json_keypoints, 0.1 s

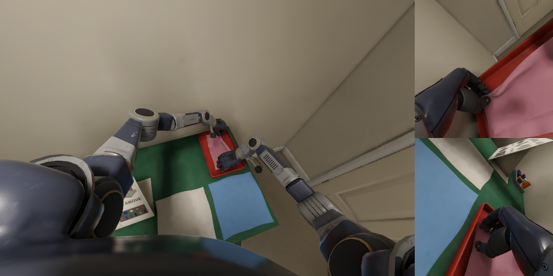R 412 -27 27, 10 7 -99, -50 87 1, 29, tips 15 25 124, 21 69 126, 4 69 125, -13 69 122, -28 71 109. L 622 47 34, 7 5 -100, -52 85 0, 0, tips 16 -41 124, 22 -56 126, 4 -56 126, -12 -49 121, -28 -51 109. Base. Head 12 56. Camera 104 15 755, 54 12 -83, 21 -98 0
{"right": {"points": [400.2, -35.1, 146.5, 424.1, -48.1, 27.1, 399.9, -6.0, 27.5], "thumb": [14.6, 25.2, 124.4], "index": [21.2, 68.7, 125.6], "middle": [4.0, 68.7, 125.4], "ring": [-12.5, 68.7, 121.6], "little": [-27.5, 71.0, 109.3]}, "left": {"points": [613.0, 41.7, 153.5, 616.5, 56.0, 33.9, 627.1, 38.6, 33.9], "thumb": [15.9, -40.6, 124.1], "index": [21.6, -56.2, 126.0], "middle": [3.8, -55.7, 125.6], "ring": [-12.3, -49.3, 121.4], "little": [-28.1, -51.5, 109.2]}, "base": [0.0, 0.0, 0.000], "head": [0.210, 0.977]}

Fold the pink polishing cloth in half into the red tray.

{"right": {"points": [401.3, -35.0, 142.9, 425.2, -48.2, 23.5, 400.9, -5.8, 23.9], "thumb": [14.7, 24.9, 124.5], "index": [21.2, 67.9, 125.6], "middle": [4.0, 69.0, 125.4], "ring": [-12.5, 67.9, 121.6], "little": [-27.6, 71.2, 109.3]}, "left": {"points": [613.0, 41.7, 153.5, 616.6, 55.8, 33.9, 627.0, 38.7, 33.9], "thumb": [17.7, -60.4, 115.5], "index": [20.3, -43.3, 121.1], "middle": [4.7, -49.5, 122.3], "ring": [-12.3, -49.2, 121.4], "little": [-28.0, -51.4, 109.2]}, "base": [-0.1, 0.2, 0.000]}
